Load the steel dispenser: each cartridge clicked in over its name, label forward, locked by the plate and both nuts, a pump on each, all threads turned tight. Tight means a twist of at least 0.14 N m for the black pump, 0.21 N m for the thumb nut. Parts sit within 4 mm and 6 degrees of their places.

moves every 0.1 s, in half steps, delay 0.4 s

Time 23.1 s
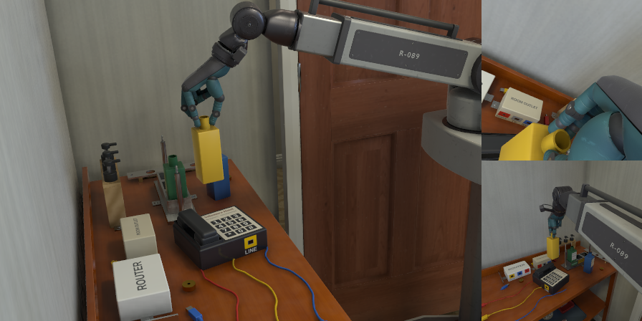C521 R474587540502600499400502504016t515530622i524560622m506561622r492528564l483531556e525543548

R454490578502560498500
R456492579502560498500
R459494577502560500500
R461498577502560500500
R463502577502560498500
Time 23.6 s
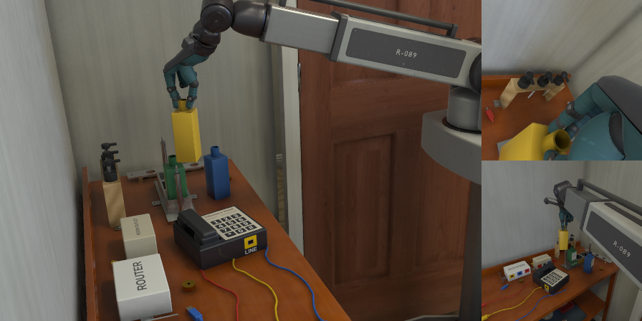C521 R460582563500600498421502561016t515530622i524560622m506561622r492528564l483531556e510538552

R465510576500560498500
R467518572500558500500
R472530569502558498500t500517494i498490497m500493497
R475546559502556498500
R484566538500542500500
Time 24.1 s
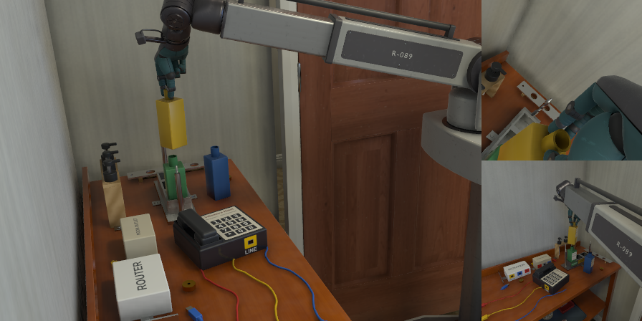C521 R449582584499600498467502595016t515530622i524560622m506561622r492528564l483531556e489536561

R492580517500526500500
R497584506502512500500
R500580500500504500500
R500562498
R500540500
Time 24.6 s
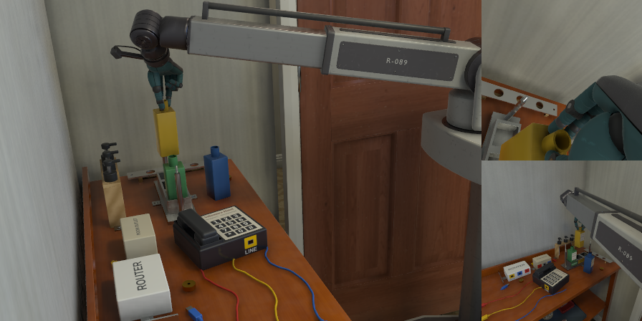C521 R443595600498600498515502599016t513530622i524560622m506562623r492528564l483531556e469546572

R500518500t503517494
hold
hold
hold
hold
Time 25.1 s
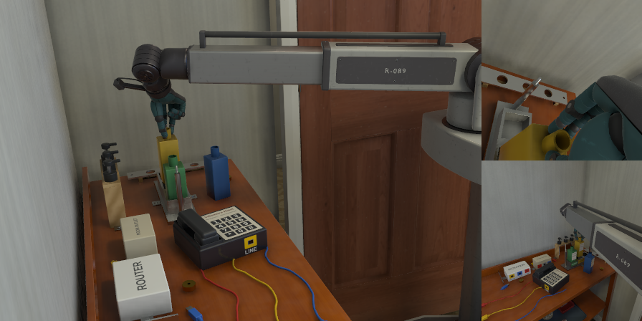C521 R442613600498600498519502598016t513530622i524560622m506562623r492528564l483531556e467562573

hold
R500496498
hold
hold
hold
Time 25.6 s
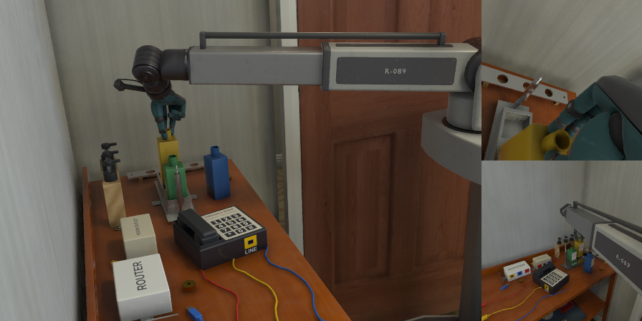C521 R442613600498600498519502598016t514530622i524560622m506562623r492528564l483531556e467563573

R500500500502500498500
R500504500
R500508500500500498500
R498508500501500496500
R498508500
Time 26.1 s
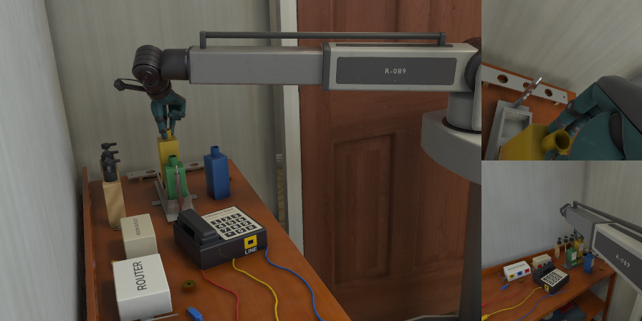C521 R443613600498600498519502598016t514530622i524560622m506562623r492528564l483531556e467563572

R500508498
R500508498t504517494i497489497
R500508500
R500506500
hold
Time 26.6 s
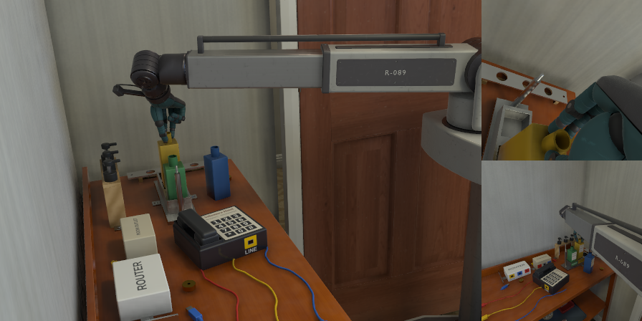C521 R443616600501600499519501598016t514530622i524560622m506562623r492528564l483531556e466565572

hold
hold
R500508500t503522491i498487496m500491496
R500518500t503523491
R498522500i498486496
R498520500
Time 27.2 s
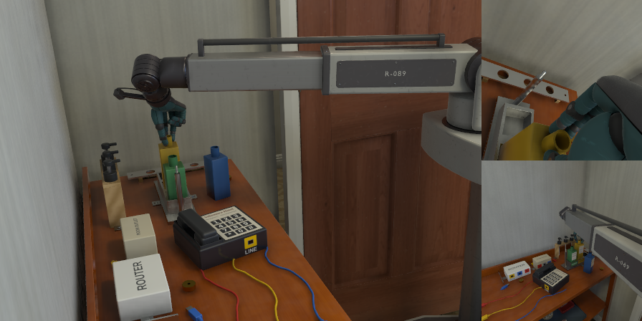C521 R443617600501600499518501598016t515530622i523561622m506561622r492528564l483531556e466567572

R498522500
R498522500
R500526498
R498532498
R498536500i499489497m500491496
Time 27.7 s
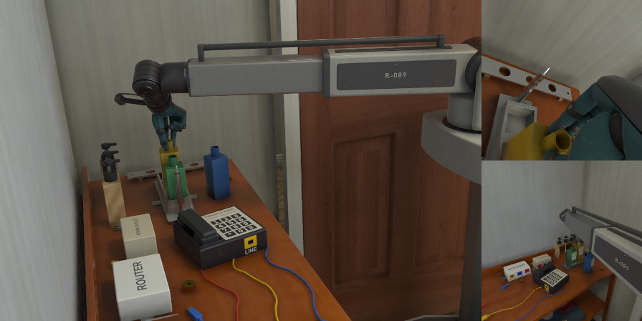C521 R443622600501600499519500598015t514530622i523560622m506561622r492528564l483531556e466571572

R498532500
hold
hold
R498506498
R498498498
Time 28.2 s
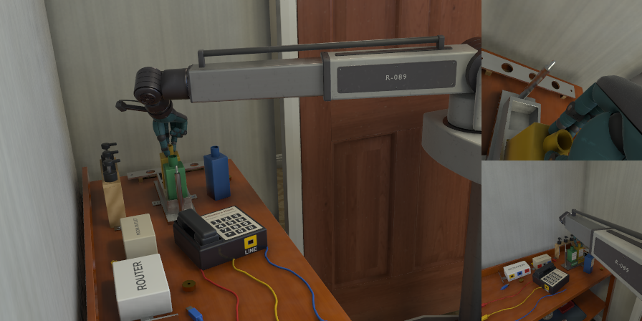C521 R443625600500600500519500598015t514530622i523559622m506560622r492528564l483531556e466575572

R498492498
R498488498
R498488498
hold
hold
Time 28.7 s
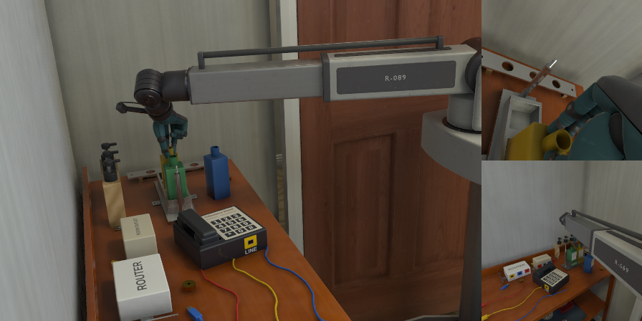C521 R443626600501600499519501598015t514530622i524559622m507561622r492528564l483531556e466575572

R500494500t503518494i498492498m499492497
R500496500500498500500t501506498i499497499m500497499r500500499
R500496500t500499500i500501500m500501500r500500499l500500499
R500494500r499500500l499500500
R500486500i500501500m500501500r499500500l500500501
R500476498t500500499r500500501l500500501
R502462498500498500500t500498500i500502501m500502500r501500500
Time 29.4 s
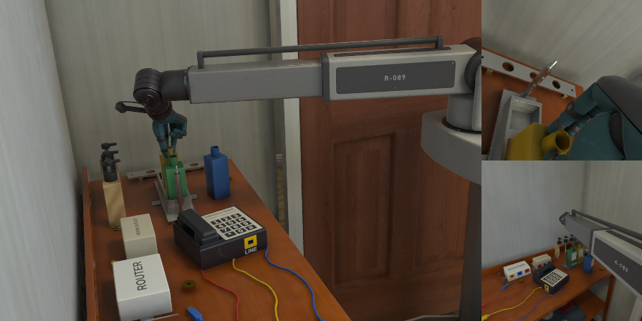C521 R442626600501600499518500598016t514529622i524560622m506561622r492528564l483531556e466574572

R510452501500496500500t500495499i500508500m500507500r500500503l501500503
R530462504500492500500t501493500i500511500m500510500r500501505l500500504
R553480508500486500500t501496500i499509500r499501506l500501509
R579498511502480500500t501499500m500503500l500500506
R597512512502478500500r499502506l500501508
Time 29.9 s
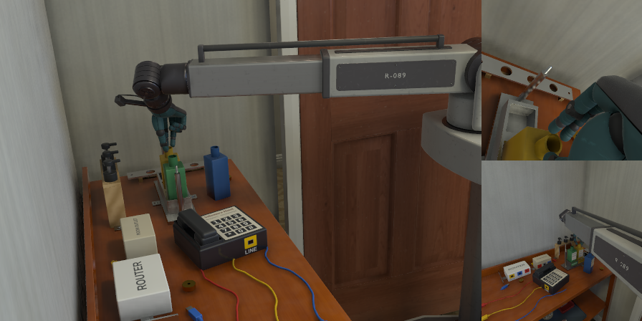C521 R443620600501600499517501599020t514528622i524562623m507563622r492528565l483531556e466570572

R593520511500480500500t500501500r500502506
R577522511500484500500l500501506
R553518508500486500500l500501502
R532510505500490500500r500500501l500501502
R512504502l500501502
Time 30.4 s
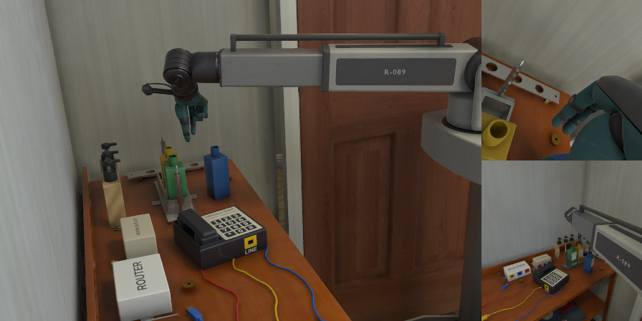C521 R460616602500600500502500600035t515522622i523572623m507572622r492529573l483531564e488566573

hold
hold
hold
hold
R498502500
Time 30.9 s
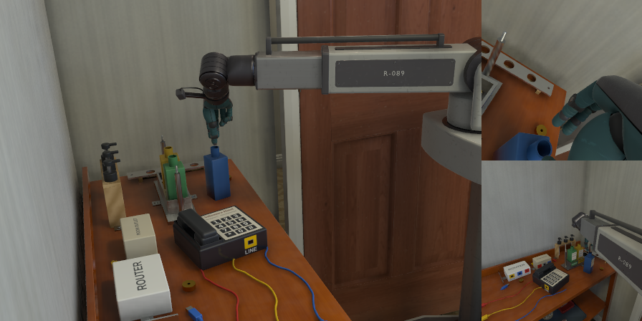C521 R473619604500600500491500600034t515523622i523572623m507572622r492531578l482532570e505570575

hold
hold
hold
R498510500
R498520500t500501500i500498500
R498528500t500505500i500495500m500496500
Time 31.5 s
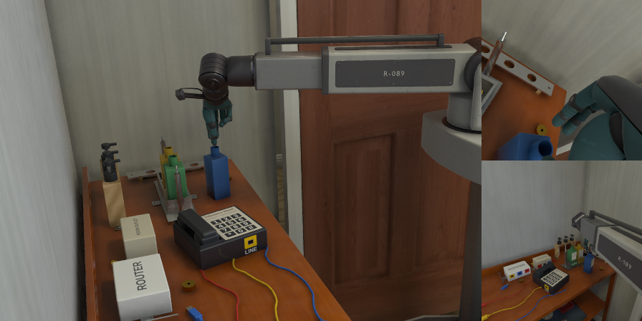C521 R473620604500600500491500600034t515523622i523572623m507572622r492531578l482532570e504570575

R500534498i500495500
R500530498t500504500i500494500
R498520500t500504500i500494500m500496501
R498510500i500494499
R500504500t500501500i500494499m500496500
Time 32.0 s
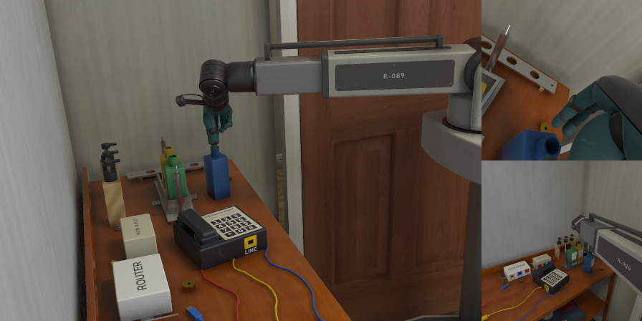C521 R473624604500600500491500600032t515524622i523571623m507571622r492531578l482532570e504573575

Rt500498500m500494500
Ri500502500m500494500
Rm500495500
Rt500502499i500502500m500499499
Rt501510498i500497500m499497498r500500498l500500499
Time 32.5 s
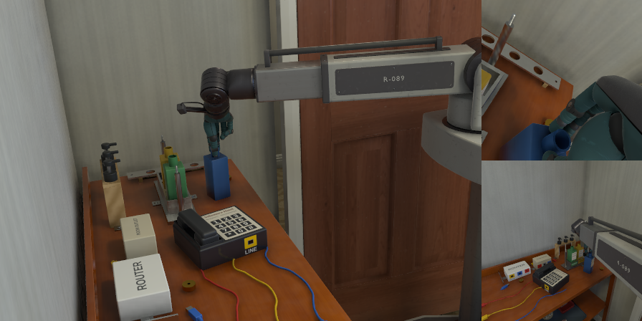C521 R473629604500600500491500600020t515528622i524562623m507564623r492531578l482532570e504577575

Rt501513497i499495499m499496498r500499496l501499496
R498500500t500508498
Rt500507498i499494499m500495498r500499496l502499496
R498498500t500510497i499493499m500494498r500499496l502499496
R500484500t500511497r500499496
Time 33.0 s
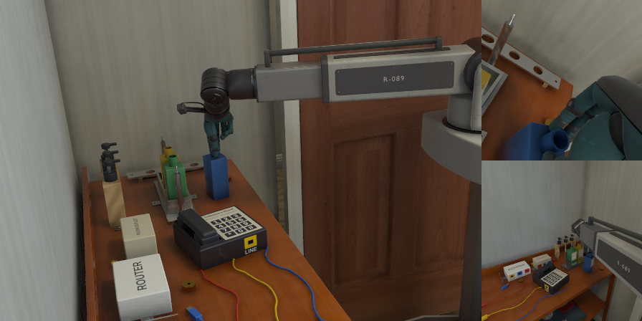C521 R473629604500600500491500600018t516529621i524563623m506561623r492531578l482532570e504577575

R498466500t500513496i499492498m500494498r500499496l501499496
R496434501t501515495m500493497r500499496l501499496
R490404503500502500500t502516495i499492498m499492497r500499496
R479386507500506500500t502518494i499491498m499491496r500499496l500500498
R464380511500508500500r500499496l500501498
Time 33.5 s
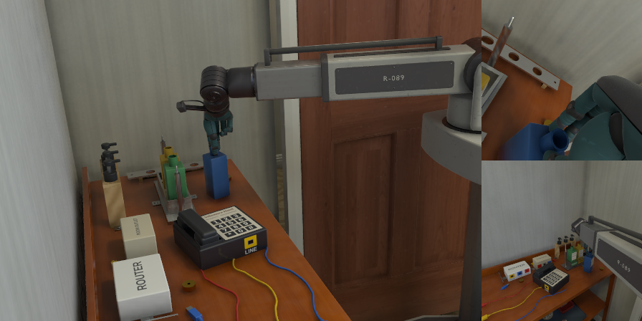C521 R473626604500600500491500600016t515529622i523562623m506559623r492529572l484531563e504576575

R445388518500510500500i498490497r500500496
R428400524500512500500t503517494l500501499
R411424530500516500500
R400456534502518500500r500500497l500500499
R409498531502516500500
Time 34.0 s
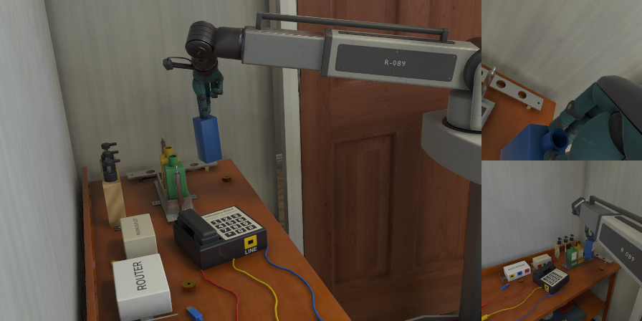C521 R467598606500600500496500600015t514530622i524561623m506559623r492528567l484530558e498554576

R428536526500514500500
R455566516500510500500
R479584507
R496586501502502502500
R500580498
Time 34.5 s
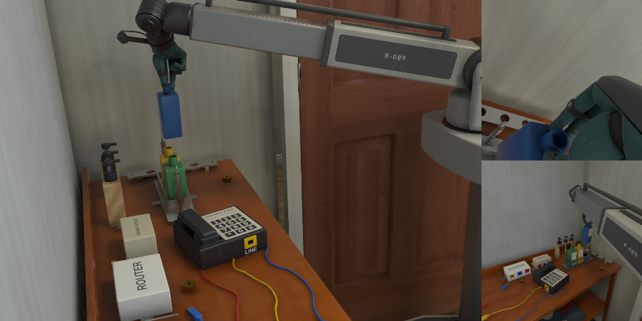C521 R443587614500600500511500599015t515530622i524562623m506558622r492528565l483531556e470540583

R500560498
R500540498t502517494m500493497r499501498
R500518500
hold
hold
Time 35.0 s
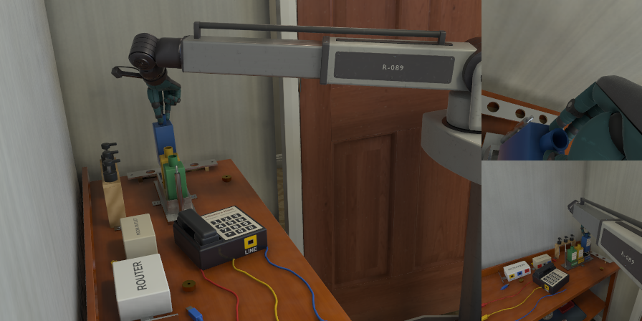C521 R438607616500600501515499599015t515530622i524562623m506558622r492528564l483531556e463559585

hold
hold
R500496498
R502496498
hold
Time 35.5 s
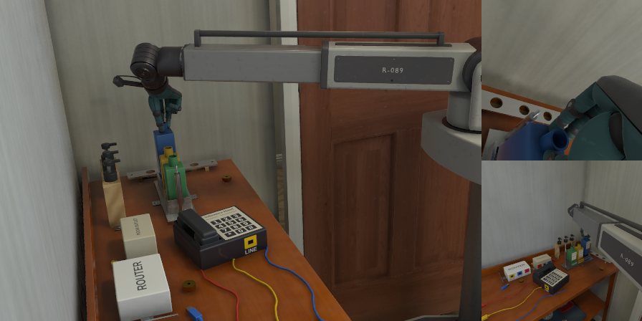C521 R438613616500600501515499599015t515530622i524562623m506558623r492529564l483531556e463564585

hold
hold
R500500500
R500504500500502500500
R500506500498504500500
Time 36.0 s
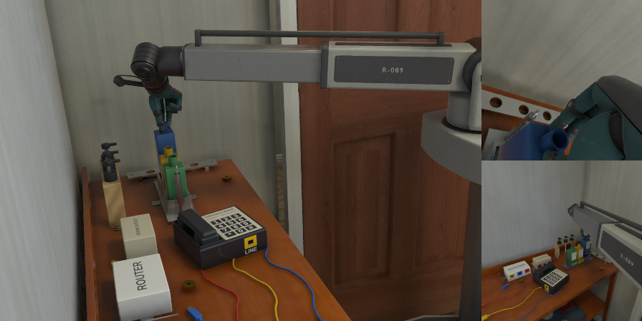C521 R439613616500600501515499599015t515530622i524562623m506558623r492529564l483531556e463564585

R500508500498504500500
R498508500500504502500
R498508500
R500508500
R500508500
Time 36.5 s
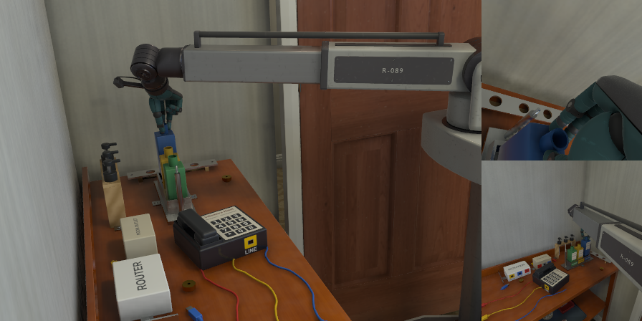C521 R439614616500600500517500599015t515530622i524562623m506558623r492529564l483531556e463564586

R500506498
hold
hold
hold
R500508500t502521492i498487497m500491496l501500501
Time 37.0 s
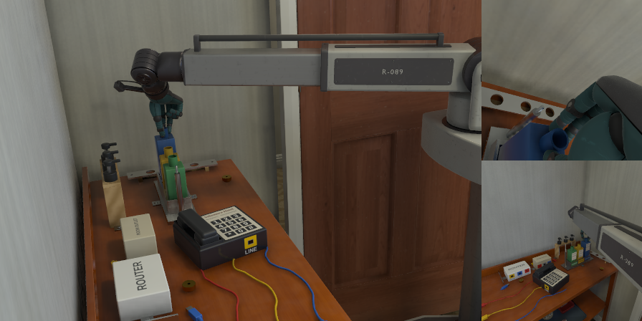C521 R439617616499600500518500598015t515530622i524562623m506558623r492529564l483531556e463567586

R500518500t502523491
R500520500i498486496m499490496
R500520500r500500499
R498524500
R498522500
